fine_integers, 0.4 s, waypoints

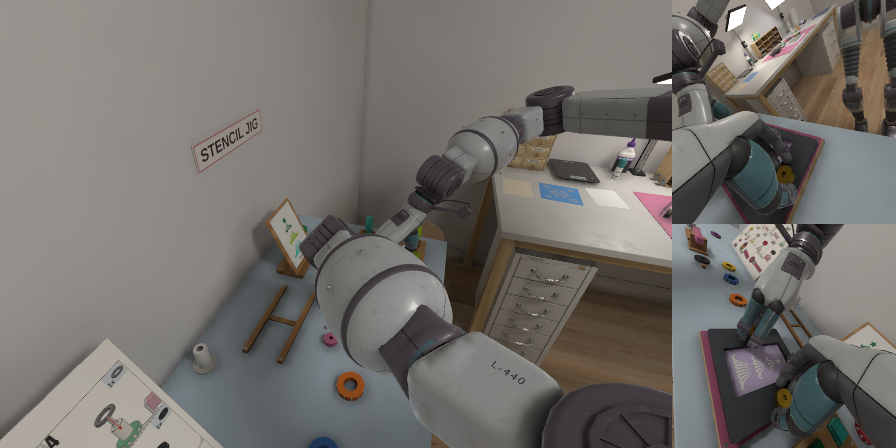R 651 -254 47, -2 -1 -100, 85 52 -2, 32, tips 21 32 153, 34 84 154, 9 84 154. L 674 -104 47, 0 1 -100, 71 70 1, 31, tips 21 -32 153, 34 -84 154, 9 -84 154. Base. Camera 694 402 625, 13 -81 -57, -99 -16 1
65061,-25372,4707,-15323,-27336,287,3184,2132,3167,15293,3386,8380,15445,862,8402,15447,67401,-10401,4674,-12072,-28923,-193,3145,2148,-3188,15295,3384,-8365,15449,931,-8381,15430,0,0,0

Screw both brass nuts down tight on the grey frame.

65213,-25444,4875,-7994,-30248,94,3214,2134,3166,15292,3392,8403,15449,860,8408,15443,67387,-10301,4731,-4369,-31041,-18,3158,2144,-3215,15292,3431,-8365,15450,944,-8400,15427,-3,-17,2
